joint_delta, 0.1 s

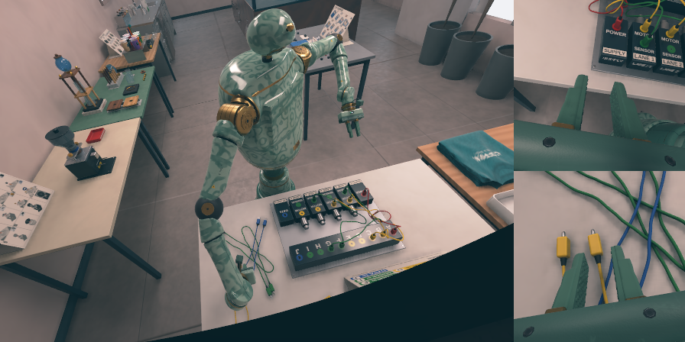R joints 10 61 -36 46 132 -114 -131, 161 -546 41, -48 47 -74, 71 70 -1, 26. L joints 77 84 -120 130 23 -13 -135, 343 246 209, 51 -57 -64, -74 -67 0, 26. Torso joints 483. Base. Camera 505 -728 985, -45 52 -73, 83 54 -13

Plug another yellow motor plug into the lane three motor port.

R490501501508496509495500
